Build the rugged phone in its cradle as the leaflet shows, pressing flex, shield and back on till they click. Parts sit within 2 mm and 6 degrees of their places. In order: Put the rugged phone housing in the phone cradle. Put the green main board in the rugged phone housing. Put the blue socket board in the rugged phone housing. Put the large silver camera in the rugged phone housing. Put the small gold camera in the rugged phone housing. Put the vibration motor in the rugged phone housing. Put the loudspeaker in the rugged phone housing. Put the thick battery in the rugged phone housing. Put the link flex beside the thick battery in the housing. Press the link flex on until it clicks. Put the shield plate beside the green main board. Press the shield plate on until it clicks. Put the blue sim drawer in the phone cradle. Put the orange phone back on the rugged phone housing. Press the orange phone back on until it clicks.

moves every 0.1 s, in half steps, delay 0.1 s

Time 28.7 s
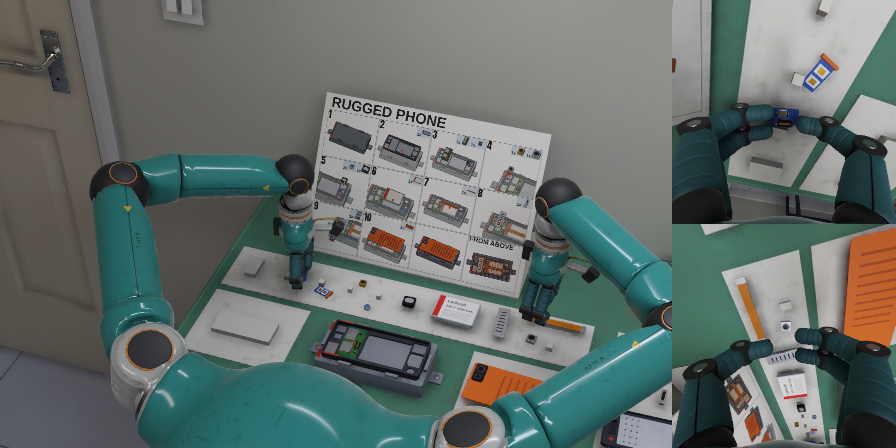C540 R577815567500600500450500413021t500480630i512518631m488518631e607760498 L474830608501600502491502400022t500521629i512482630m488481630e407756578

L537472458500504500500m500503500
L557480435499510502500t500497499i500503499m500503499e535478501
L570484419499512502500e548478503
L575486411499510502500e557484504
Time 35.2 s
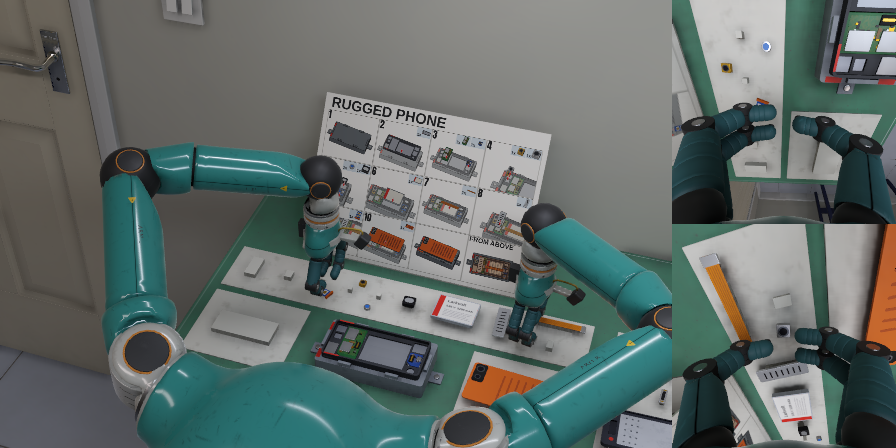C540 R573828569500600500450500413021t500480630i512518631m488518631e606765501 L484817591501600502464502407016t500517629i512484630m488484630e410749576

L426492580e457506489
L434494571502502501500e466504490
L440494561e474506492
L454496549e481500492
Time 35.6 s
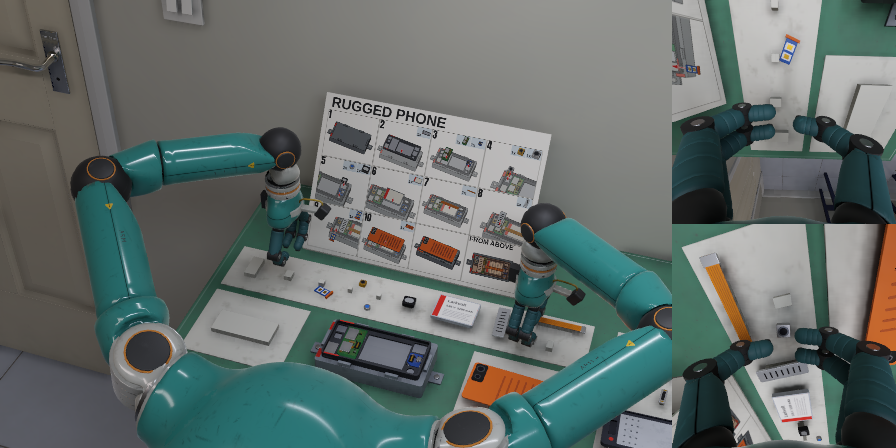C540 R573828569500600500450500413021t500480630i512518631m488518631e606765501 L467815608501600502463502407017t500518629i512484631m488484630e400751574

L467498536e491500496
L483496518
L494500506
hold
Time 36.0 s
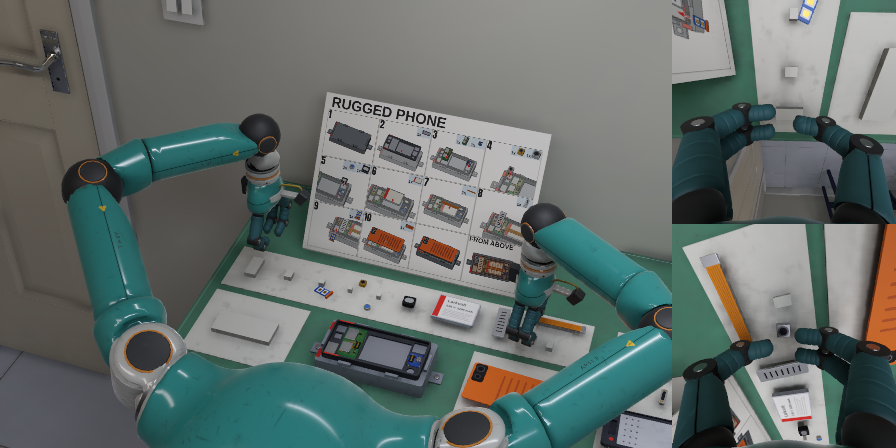C540 R573828569500600500450500413021t500480630i512518631m488518631e606765501 L459815616501600502463502407017t500518629i512484631m488484630e397751573

hold
R500510500
R500518500
R500522500
R500520500
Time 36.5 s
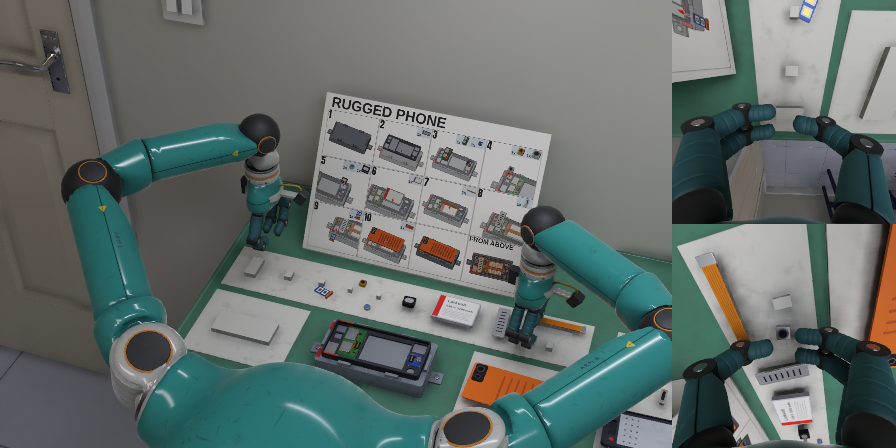C540 R573830569500600500450500413021t500480630i512518631m488518631e606766501 L459815616500600502463502407017t500518629i512484631m488484630e397751573

hold
R500504500
hold
hold
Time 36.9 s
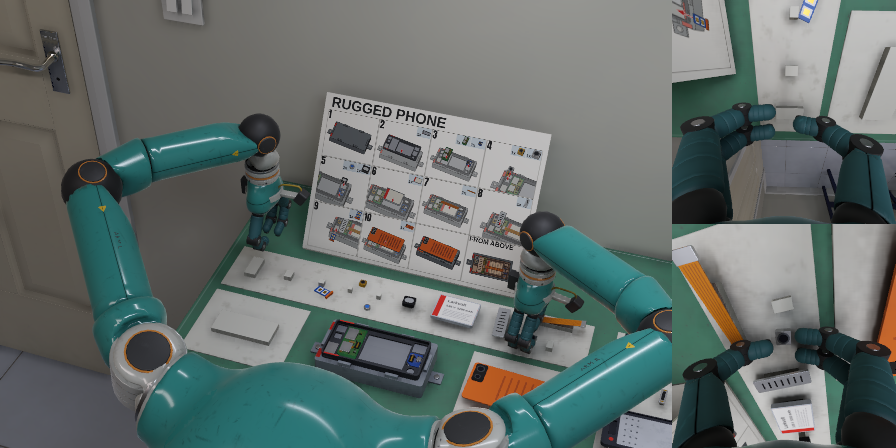C540 R573833569500600500450500413021t500481630i512518631m488518631e606767501 L459815616500600502463502407017t500518629i512484631m488484630e397751573

hold
hold
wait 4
Rt500505500i500495500m500495500
hold
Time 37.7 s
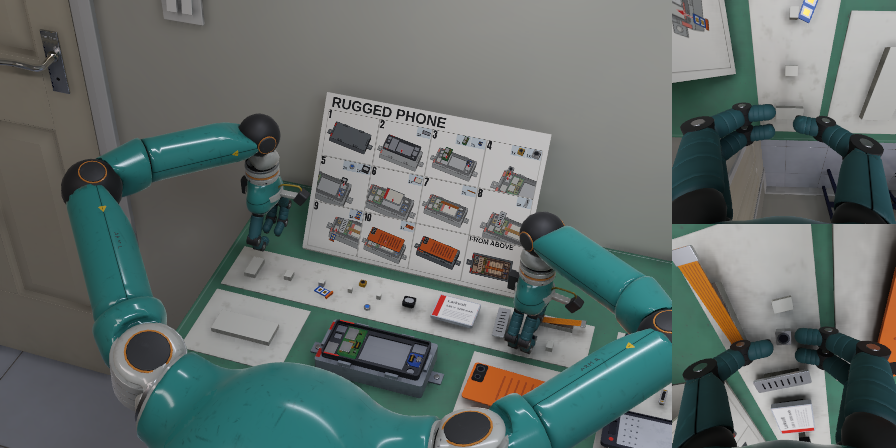C540 R573833569500600500450500413021t500481629i512518631m488518631e606767501 L459815616500600502463502407017t500518629i512484631m488484630e397751573

Rt500505500i500495500m500495500
Rt500504500i500495500m500495500
Ri500495500m500495500
Rt500500501i500499500m500495500
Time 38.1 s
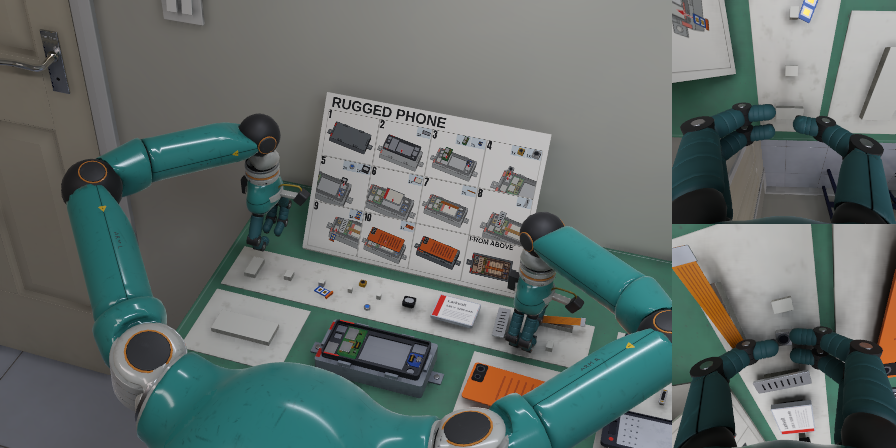C540 R573833569500600500450500413010t500486630i512513631m488513631e606767501 L459815616500600502463502407017t500518629i512484631m488484630e397751573

R500502500t500498500m500495500
Ri500500499m500495500
Rt500501499i500499499m500500499
Rt500503499i500497499m500499499
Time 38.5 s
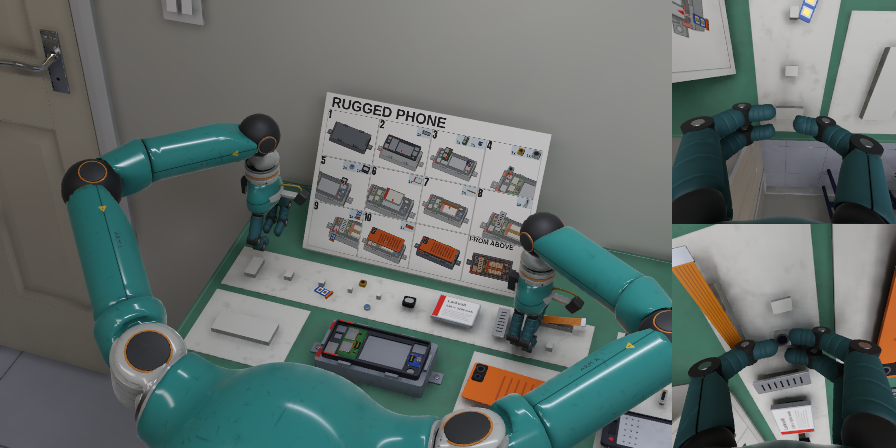C540 R573833569500600500450500413008t500485630i512513631m488507631e606767501 L459815616500600502463502407017t500518629i512484631m488484630e397751573

Rt500504499
hold
R500496500
R500488500
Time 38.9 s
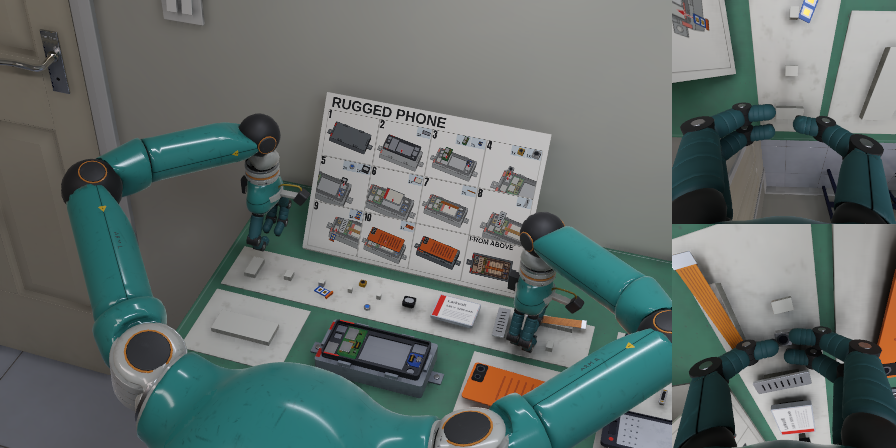C540 R573833569500600500450500413007t500486630i512513631m488507630e606767501 L459815616500600502463502407017t500518629i512484631m488484630e397751573

R497480501i500496498
R492474502
R477474502
R457480500500498500500
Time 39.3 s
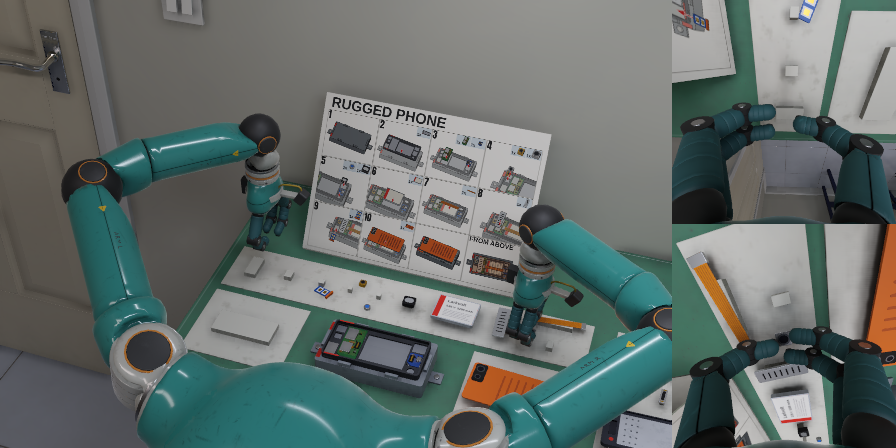C540 R571828569500600500450500413007t500486630i512513631m488507630e606765502 L459815616500600502463502407017t500518629i512484631m488484630e397751573

R433484499500496500500e481490528
R413486501500494500500e474488540
R398486502500492500500e464490551
R389488501500492500500e457494558
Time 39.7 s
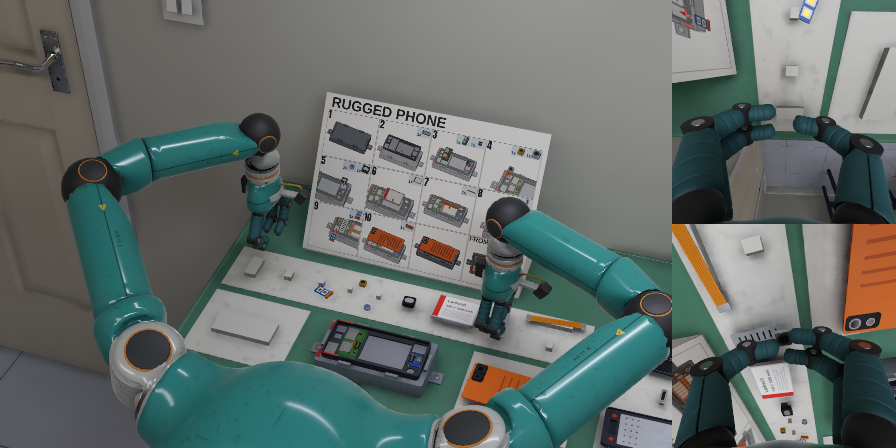C540 R556825569500600500453500412007t500486630i512513631m488507630e602763507 L459815616500600502463502407017t500518629i512484631m488484630e397751573

R384488502500494500500e449494560
R382488501500492500500e442494562
R382486501500492500500e436492561
R384486502499492502500e428492558
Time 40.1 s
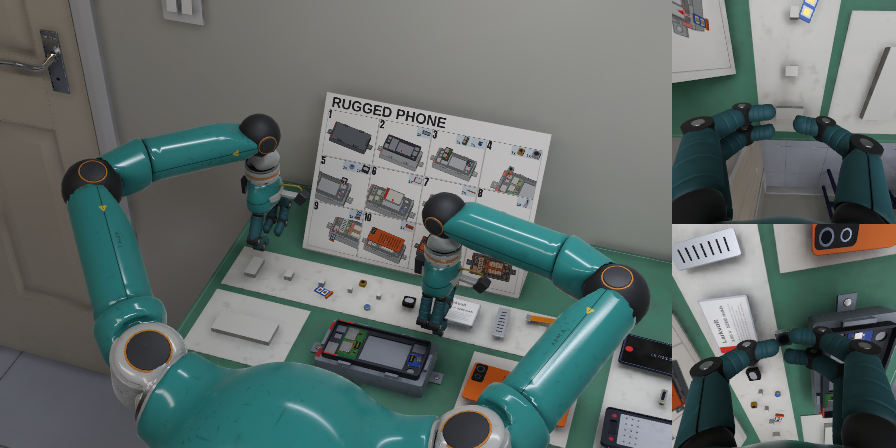C540 R531822569500600500458500409007t500486630i512513631m488507630e591762520 L459815616500600502463502407017t500518629i512484631m488484630e397751573

R385486503499494502500e424492553
R389488501500494500500e422492546
R401490502502494501500e424490539
R415492502502494501500
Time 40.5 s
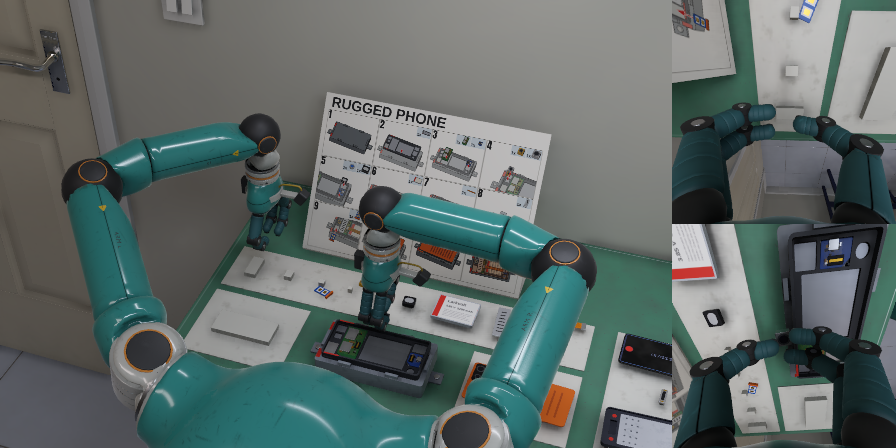C540 R506819569500600500463500407007t500486630i512513631m488507630e574760532 L459815616500600502463502407017t500518629i512484631m488484630e397751573

R435496500500494500500
R450500500
R466506501
R480514501
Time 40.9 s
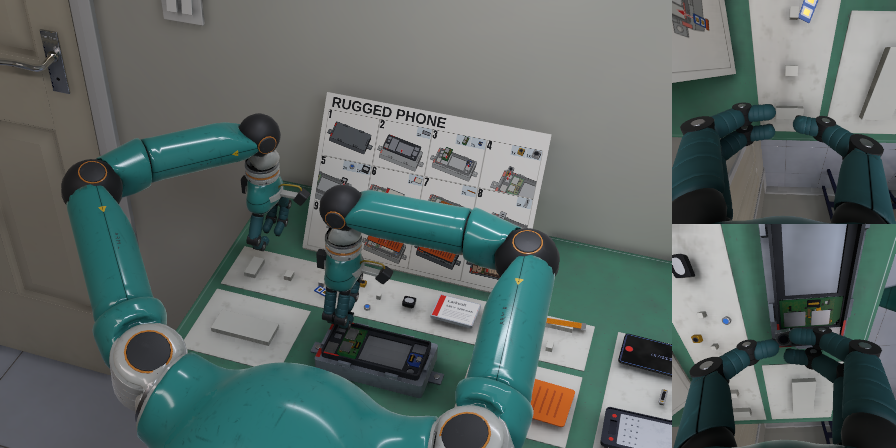C540 R493819569500600499466500406007t500486630i512513631m488507630e562759537 L459815616500600502463502407017t500518629i512484631m488484630e397752573

R491516499502498501500
hold
R500502500
hold
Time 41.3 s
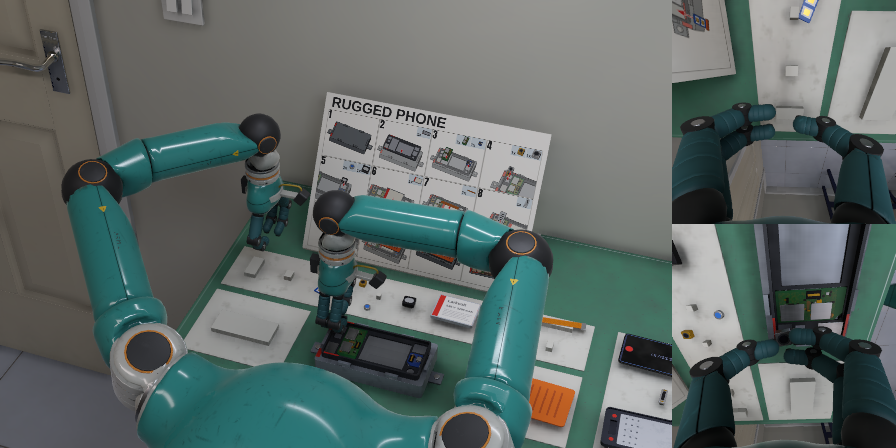C540 R491821569500600500467500406007t500486630i512513631m488507630e560761538 L459815616500600502463502407017t500518629i512484631m488484630e397752573

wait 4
R500504500500508500500
R498508499500516500500
R498510499499516502500
R498510499499514502500
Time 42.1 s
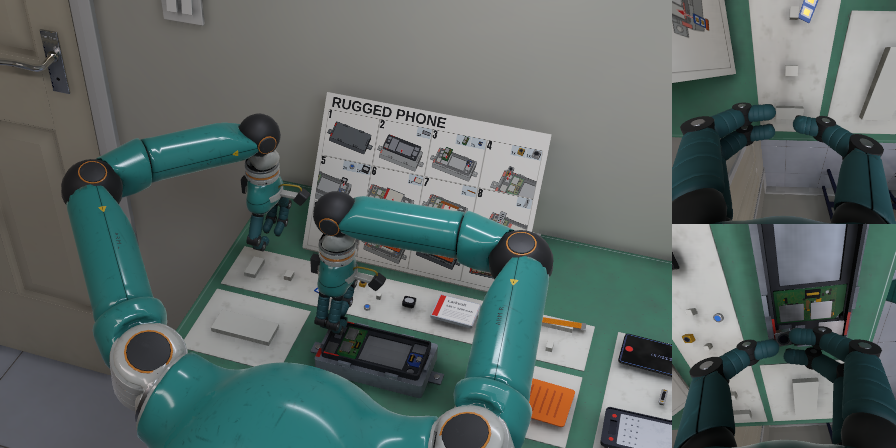C540 R491822569500600500461500408007t500486630i512513631m488507630e560761538 L459815616500600502463502407017t500518629i512484631m488484630e397752573

R500510500
R500508500
hold
R500502500
